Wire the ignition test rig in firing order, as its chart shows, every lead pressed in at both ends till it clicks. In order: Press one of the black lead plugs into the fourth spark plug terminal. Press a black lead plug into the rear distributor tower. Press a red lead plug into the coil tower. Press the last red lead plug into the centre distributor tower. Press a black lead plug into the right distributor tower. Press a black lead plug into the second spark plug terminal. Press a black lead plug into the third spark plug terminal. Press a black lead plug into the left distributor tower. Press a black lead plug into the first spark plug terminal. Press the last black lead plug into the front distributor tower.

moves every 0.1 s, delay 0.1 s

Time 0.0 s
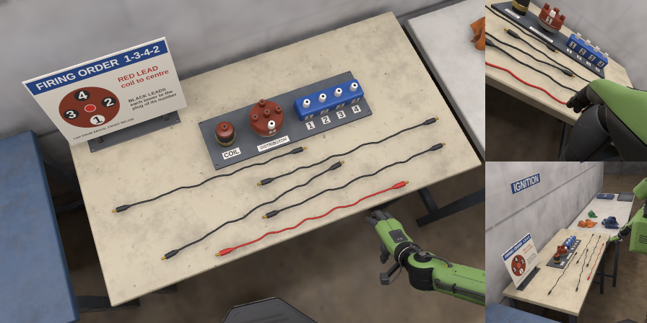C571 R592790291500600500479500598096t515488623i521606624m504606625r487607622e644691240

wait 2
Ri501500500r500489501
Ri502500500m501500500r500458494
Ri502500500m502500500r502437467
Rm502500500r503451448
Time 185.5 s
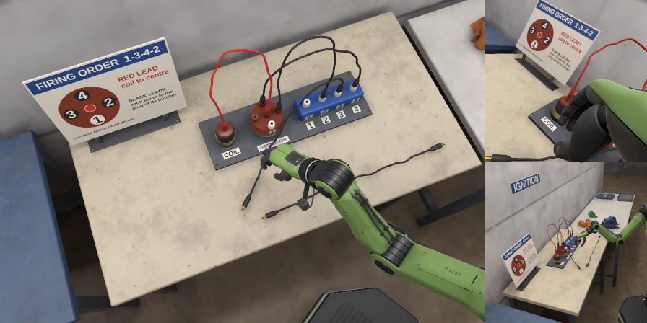C571 R518767333480598503432483572023t515528624i524566626m507566625r490540566e593766279

R475546498502483486500
R479543498502485489500
R485538498502489491500
R491531499501493494500
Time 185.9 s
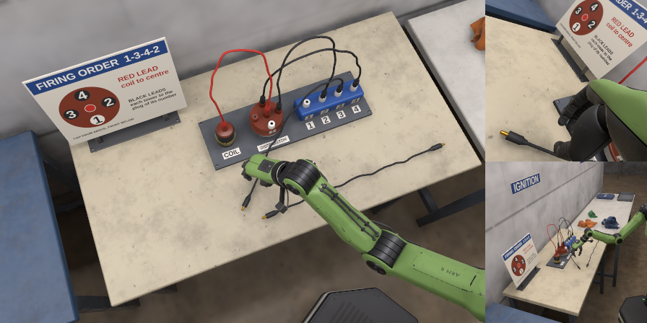C571 R508786333500600503415498553023t515528624i524566626m507566625r490540566e586760279

R495524499500496497500
R498514499
hold
hold
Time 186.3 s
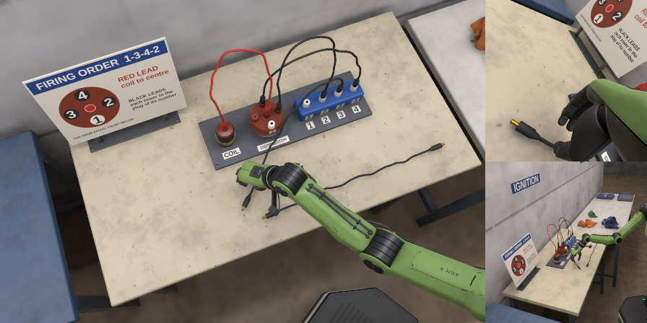C571 R506796332506600504412503547023t515528624i524566626m507566625r490540566e584759279

hold
R496502492499500501500
R493506484497499501500
R491512479496499501500
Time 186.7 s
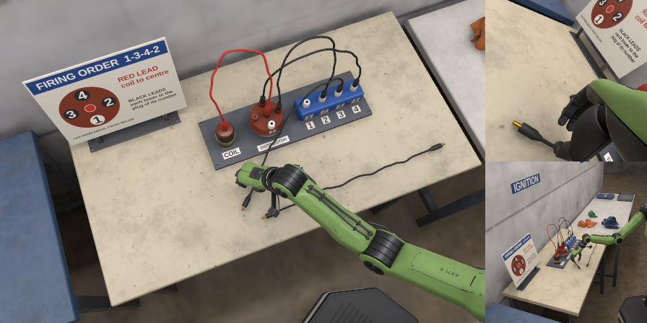C571 R505797330504600503412503547023t515528624i524566626m507566625r490540566e584759279

R492516479496500501500
R495520484
R498521491499500501500
R500519496
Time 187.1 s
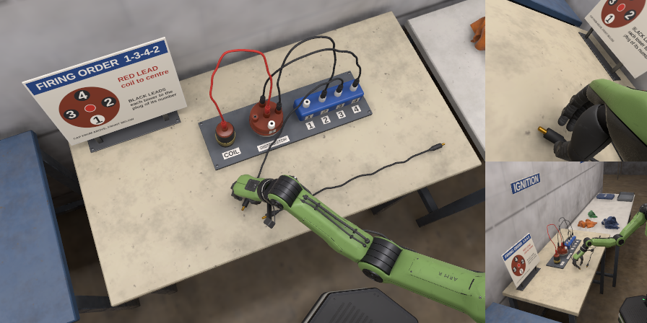C571 R502804323503600498411504546023t515528624i524566626m507566625r490540566e584761275

R500515498
R500508499
hold
Rm499501500
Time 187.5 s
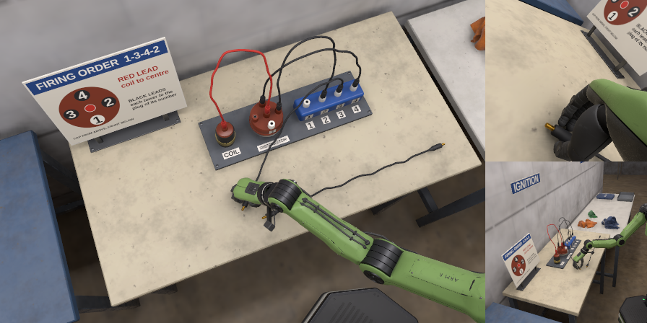C571 R502807322502600499411502546022t515528624i523565625m507566625r490540566e584761274

Ri501502500
Rt500503500i501497500m500496500
Rt500504500i500496500
Rm500496500
Rt500503500i500495500m500495500
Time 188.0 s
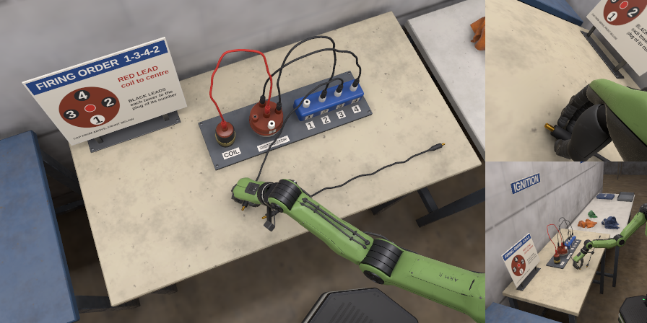C571 R502807322502600499411502546017t515531624i524563625m506562625r490540566e584762274

Rt500503500i500495500
Rt500499500i500495500m500500501
Rt501514496i499494498m499494497r500500499
Rt503529488i498487494m499487493r500500497
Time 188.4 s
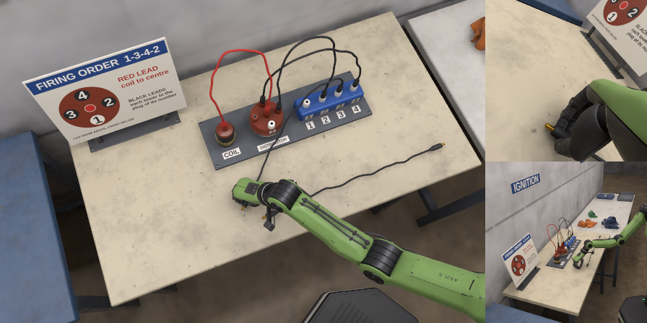C571 R502807322501600499411502546014t515531624i524560626m506560626r490540566e584762274

Rt505538480i497482491m499481489
Rt505536481r500500497
Rt505536481i496481492m499481490r500500497
Rr500500497
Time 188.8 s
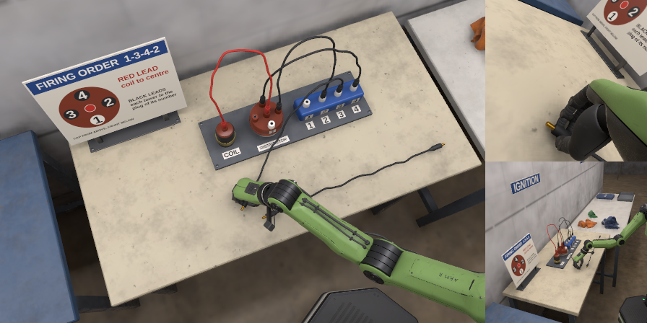C571 R502807322502600499411502546009t516535623i525560625m506559625r490540562e584762274

Rr500500497
hold
Rt504534482r500501497
R502500502500499499500t504533483i497481492m501483491
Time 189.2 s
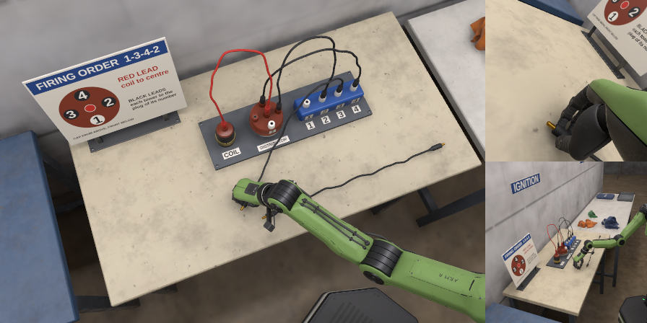C571 R502807322502600499411502546009t515535623i523560625m504559625r490540559e584762274

R502488504502498500500
R502474507506496502500t503533484i498481493r500501499
R502463511513493507500
R504462514519491509500
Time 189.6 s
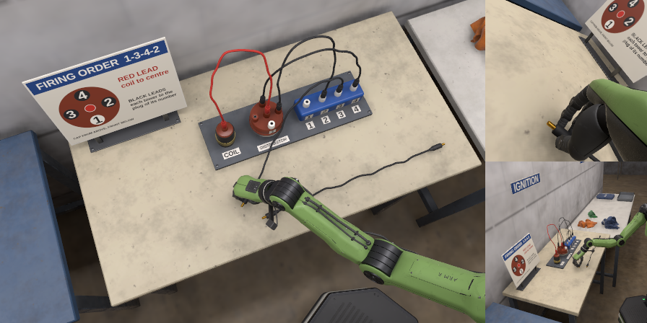C571 R502801324500600504409498542009t516535624i524560625m502558624r490542557e585762273

R506467516523491511500t502531485i496483493r500501499
R506473517525492511500t501530486i495484493m504485492
R507478517527492511500t501528487
R507480518528493509500t500526488i497486494m502486493
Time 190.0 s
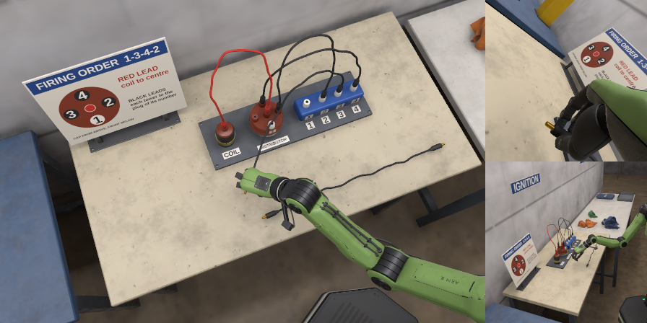C571 R504788332483592536407473526009t516535624i524559625m506559625r490543556e591769270

R506482519529494507500t501525489i498487495m498489495
R506483520529495505500t501526489
R506485521530496503500t502528488i497486495m498488495
R506486523530497501500t503529487i497485494m499486494
